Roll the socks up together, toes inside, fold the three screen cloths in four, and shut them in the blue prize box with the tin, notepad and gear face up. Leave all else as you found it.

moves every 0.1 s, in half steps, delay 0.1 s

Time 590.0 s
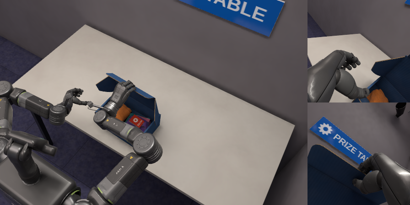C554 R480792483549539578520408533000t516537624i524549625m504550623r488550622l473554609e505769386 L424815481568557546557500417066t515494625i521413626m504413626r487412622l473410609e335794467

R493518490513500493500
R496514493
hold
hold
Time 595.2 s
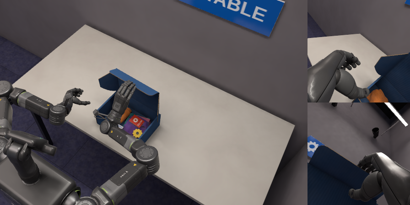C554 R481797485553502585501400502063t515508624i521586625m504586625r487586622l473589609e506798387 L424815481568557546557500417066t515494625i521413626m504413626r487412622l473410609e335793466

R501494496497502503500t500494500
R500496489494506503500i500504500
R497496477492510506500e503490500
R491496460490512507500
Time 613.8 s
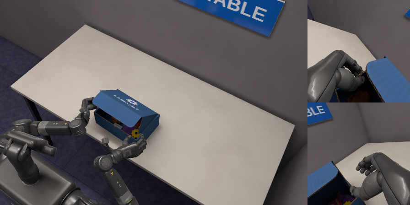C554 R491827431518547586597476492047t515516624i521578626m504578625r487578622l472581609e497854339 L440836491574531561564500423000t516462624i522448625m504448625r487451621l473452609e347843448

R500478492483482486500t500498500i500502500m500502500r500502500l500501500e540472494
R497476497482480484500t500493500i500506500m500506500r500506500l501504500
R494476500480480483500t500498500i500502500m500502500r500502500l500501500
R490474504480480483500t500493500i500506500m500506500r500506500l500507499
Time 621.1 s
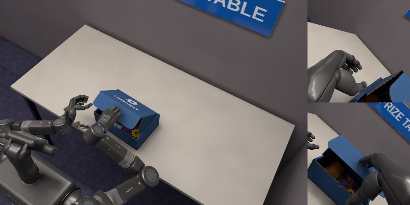C554 R459821451513593535532462587096t515488623i521606624m504606625r487607622l472605602e505825377 L422836492580531552555500416035t515478625i521428626m504428625r487427621l472425609e322836444

Rm501500500 L473496524500518500500t500503500i500497500m500497500r500497500l500497500e439450499
L490498518501524501500
L501498518501528501500t500502500m500498500r500498500l500498500
L507502521500528503500m500499500
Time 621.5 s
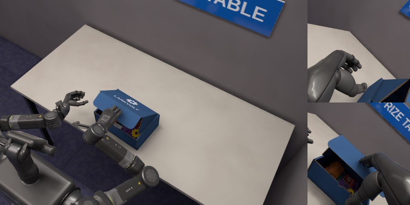C554 R459821451513593535532462587096t515488623i521606624m504607625r487607622l472605602e505824377 L419836496587531538540500408041t514481625i521425626m504425625r487424621l472422609e311827444

L511500528499528501500t501502500i500498500m500499500
Rm500499501 L517502534499530501500r500499500
L520504537501530501500t500502500m500499500r500499500l500499500
L523506542501528501500t500501500
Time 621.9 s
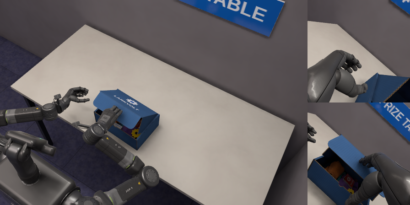C554 R459821451513593536532462587096t515488623i521606624m504607626r487607622l472605602e505824377 L423837502593532519520500402045t515483625i521423626m504424625r487423621l472421609e309821446

L526506548500528503500t500502500i500499500m500498500r500498500l500498500
L528506551499530501500t500501500
L533508555500530503500t500502500i500498500
Rm500499500 L535510558500528503500t500501500
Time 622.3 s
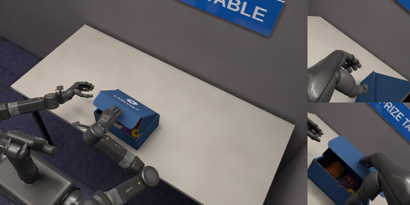C554 R459821451513593536532462587096t515488623i521606624m504606626r487607622l472605602e505824377 L428839512594533499499500400048t515484625i521422626m504422625r487421621l472420609e314816452

L540510559501528501500t500501500m500499500r500499500l500498500
L538508561501526501500t500501500
L531504554501522501500e575430549
L516498533500512503500e545462525
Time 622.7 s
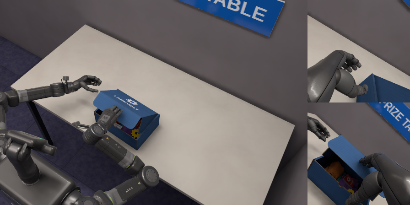C554 R459821451513593536532462587096t515488623i521606624m504606625r487607622l472605602e505824377 L435841524593533482481500402050t515485625i521421626m504421626r487421621l472418609e328802463

L506500508e517488508
hold
Rm499500500
hold
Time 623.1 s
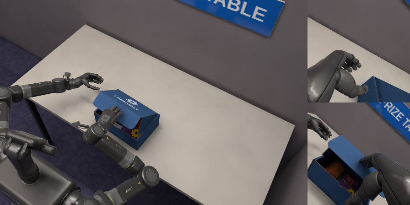C554 R459821451513593535532462587096t515488623i521606624m504606625r487607622l472605602e505824377 L436841525592534480479500402050t515486625i521421626m504421626r487421621l472418609e330801464

hold
hold
L504496496
Rm501500500
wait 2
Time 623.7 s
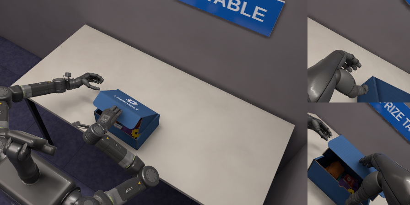C554 R459821451513593535532462587096t515488623i521606624m504606625r487607622l472605602e505824377 L436841525592534480479500402050t515486625i521421626m504421626r487421621l472418609e330801464

hold
Lt501500500i500498500
Rm499500500 Lt522489500i501490500m500493501r500498501
Lt546467490i503466493m500472501r499485501l499495499
Lt551445473i505446478m500449493r498465496l494482494
Lt528434458i505450472m501444483r496448484l491472487
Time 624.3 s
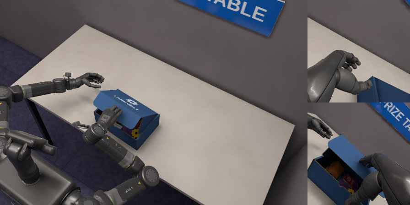C554 R459821451513593535532462587096t515488623i521606624m504606625r487607622l472605602e505824377 L436841525592534480479500402052t551466621i523397623m504402628r487410623l471415608e330801464

Lt495441458i503472480m501461480r497458481l491470481
Lt484464475i501489490m500483487l495481486
Lt491486489i500498498m500490490r499489490l497490491
Lt497498499i499511508m500500499r499495495l499496496
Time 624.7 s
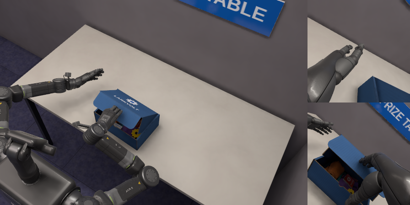C554 R459821451513593535532462587096t515488623i521606624m504606625r487607622l472605602e505824377 L436841525592534480479500402029t560399575i527357598m504353608r483362604l462382590e330801464

Lt503502501i498535515m500522512r501511507l500503502
Lt504505504i497551508m500547513r503538514l503521511
Lt505505503i498544499m500553504r504554507l506538508
Rm500501500 Li499526492m500539494r503544495l506541500
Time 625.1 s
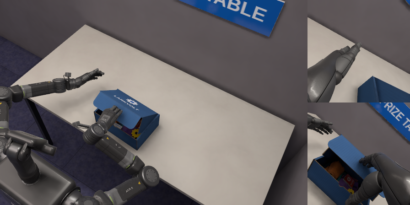C554 R459821451513593535532462587096t515488623i521606624m504606625r487607622l472605602e505824377 L436841525592534480479500402000t562401577i524403612m504387619r485386614l463394597e330801464

Lr501523493
Lt500501501m500507496r500508497l501511496
Lr500504498l500505497
L506500500503502500500t500501501
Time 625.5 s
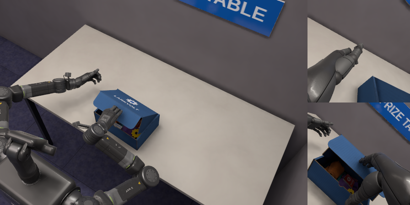C554 R459821451513593535532462587096t515488623i521606624m504607625r487607622l472605602e505824377 L436841525592534480479500402000t564404579i523419605m504415611r487420607l468429593e330801464

L518508507507506499500r500501499
L533516513510510496500
Rm500500501 L538518516513512496500
L538518513513514496500
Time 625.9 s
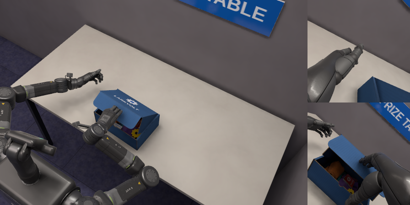C554 R459821451513593535532462587096t515488623i521606624m504607625r487607622l472605602e505824377 L440843527591534477474505404000t564405580i523419605m504416611r487422606l468431591e338805465

L537516511511514497500
L537518506511512497500
L537516503513512496500
L537516500513512496500
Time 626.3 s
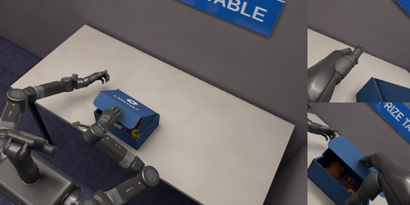C554 R459821451513593536532462587096t515488623i521606624m504606626r487607622l472605602e505824377 L448847529590534471465514407000t564405580i523419605m504416611r487422606l468431591e350809466

Rm500500499 L535516499513512496500
L534514494513512496500
L534512489511512497500
L533514484511512497500
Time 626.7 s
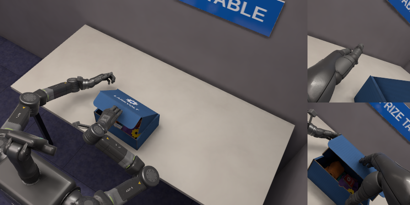C554 R459821451513593535532462587096t515488623i521606624m504606625r487607622l472605602e505824377 L455851529588534466457523413000t564405580i523419605m504416611r487422606l468431591e364814465

R500498497 L534514477
L537514472
L541512467
Rm500500501 L542514466
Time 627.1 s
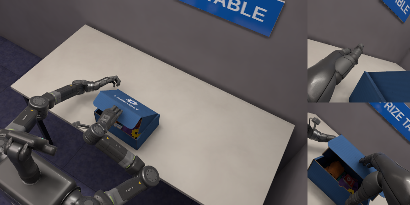C554 R459821451513593535532462587096t515488623i521606624m504607625r487607622l472605602e504824377 L462854524587534464454527415000t564405580i523419605m504416611r487422606l468431591e370817463

L542514466
L538510467
L525506475
L514504480
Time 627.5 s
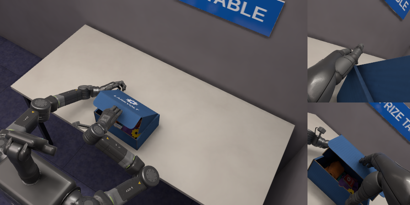C554 R459821451513593536532462587096t515488623i521606624m504607625r487607622l472605602e504824377 L470857518587534464454527415000t564405580i523419605m504416611r487422606l468431591e372819461

Rm499499500 L503500486
L497498489
L494496489
L494496486
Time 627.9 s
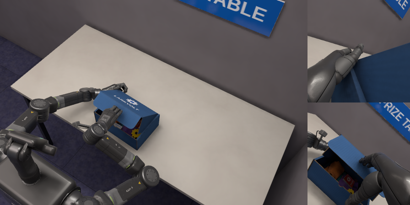C554 R459821451513593536532462587096t515488623i521606624m504606625r487607622l472605602e505824377 L471858516587534464454527415000t564405580i523419605m504416611r487422606l468431591e369820462

L493498484
L493498484
L496498487
Rm501501500
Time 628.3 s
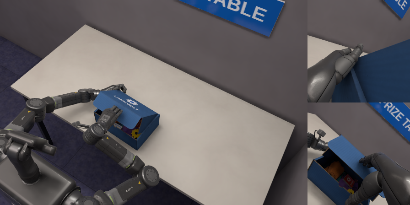C554 R459821451513593536532462587096t515488623i521606624m503605625r487607622l472605602e505824377 L469858514587534464454526415000t563404579i523419605m504416611r487422606l468431591e364820462

Lt502501501
hold
Rm501501500
R499508499501502499500m501501500 Lt501501501
R496520499506504497500m501501500
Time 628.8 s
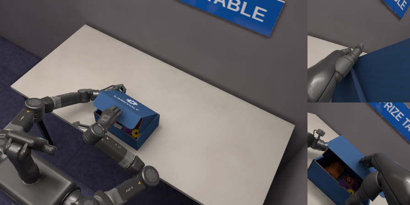C554 R459821451513592536532462587096t515488623i521606624m504606625r487607622l472605602e504825377 L469857513587534464454527415000t565404579i523419605m504416611r487422606l468431591e364820462

R494530497510506496500 Lt501502501
R494532497513508496500
R496530499510508496500 Lt500501501
R496530499510506496500
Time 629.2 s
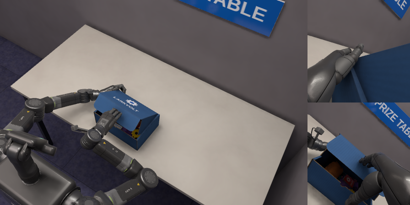C554 R458827451519589542535454581096t515488623i521606624m504606625r487607622l472605602e503829375 L469858513587534464454526415000t564405580i523419605m504416611r487422606l468431591e364820462

R496528499510506496500 Lt501501501
R496528499510506496500m500501501e494516492
R497526500510508496500e494512494
R499528501510508496500
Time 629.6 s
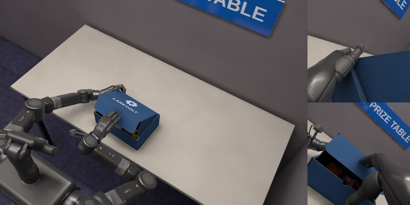C554 R457832451524584548537446576096t515488623i521606624m504607625r487607622l472605602e502832374 L469858513587534463454527415000t564405580i523419605m504416611r487422606l468431591e364820462

R499526501510508496500
R500526503510506496500
R499524504510506496500 Lt501500500
R500522506508506494500 Ll501501500
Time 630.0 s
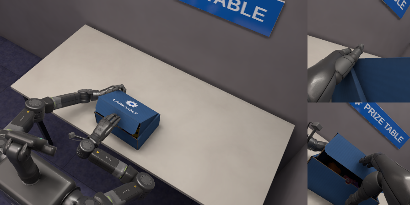C554 R457837452530579553539439569096t515488623i521606624m504607626r487607622l472605602e500836372 L469858513587534463454527415000t565405581i523419605m504416611r487422606l468431591e365820462

R500522506508508494500m501500500 Lt500500499
R500522506510508496500 Lt502501500
R500520506508506497500m501499500 Lt501501499
R501518504506504497500 Lt500500499l500502499
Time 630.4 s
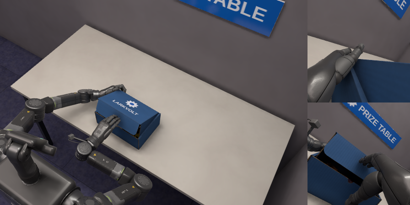C554 R457841453536574557540432562096t515488623i521606624m503607625r487607622l472605602e497839372 L469858513587534464454527416000t566405580i523419605m504416611r487422606l468430591e365820462

R501516504503504497500 Lt498499500
R501518504503504497500 Lt499499500
R500516506504504496500e496502504
R501516504506504497500 Li500501500
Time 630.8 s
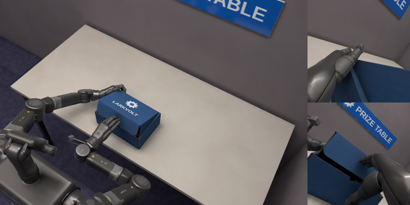C554 R457844454540570559539429558096t515488623i521606624m503606625r487607622l472605602e495840372 L470858513587534463454527416000t565404580i523419605m504416611r487422606l468431591e365820462

R503514506506504497500m502500501 Ll500502500
R503514506504504499500
R501510504501502499500 Ll501503500
hold
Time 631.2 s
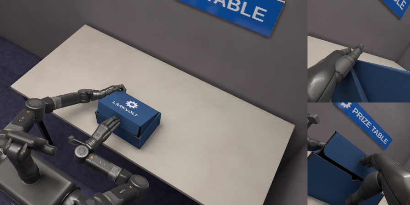C554 R457846455544566561539425553096t515488623i521606624m504607625r487607622l472605602e494841372 L469858513587534464454527416000t565404580i523419605m504416611r487422606l468431591e365820462

hold
L501498496
Ll500502499
hold
R503500503 Li500501501
R503500506
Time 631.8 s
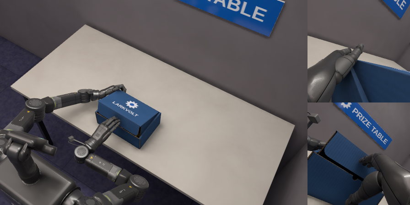C554 R457846455544566561539425553096t515488623i521606624m504606625r487607622l472605602e494841372 L470858513587534464454527416000t565404580i523419605m504416611r487422606l468431591e365820462

R503502508
R503502508m502500500 Li500501500
R501502507
R501504504 Li500501499
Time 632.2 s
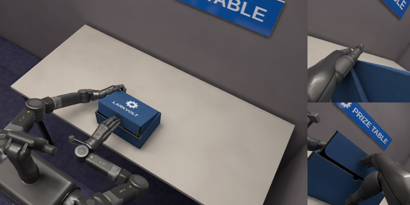C554 R457846456544566560539425553096t515488623i521606624m504605625r487607622l472605602e494841373 L469858513587534464454527416000t565404580i523420606m504416611r487422606l468431591e365820462

R500504503
R500506500m501502500
R500506500
hold
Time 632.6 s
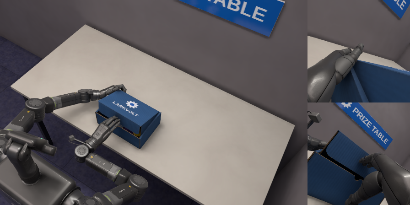C554 R457847457544566561539425553096t515488623i521606624m505606625r487607622l472605602e493842373 L470858513587534463454527416000t565404580i523420605m504416611r487422606l468431591e365820462

hold
hold
R497496494496500501500
R492490489494498503500
R490484484493498504500 Ll501502500
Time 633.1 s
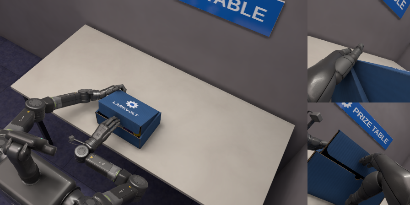C554 R456847456544567560540426554096t515488623i521606624m504606625r487607622l472605602e493842373 L470858513587534463454527416000t565404580i523420605m504416611r487422606l468432591e365820462

R490480484494498506500
R490478484494498506500m500501501 Li499500500
R489476483493496504500e503490508 Li499500500
R490474482490498507500 Li500499500
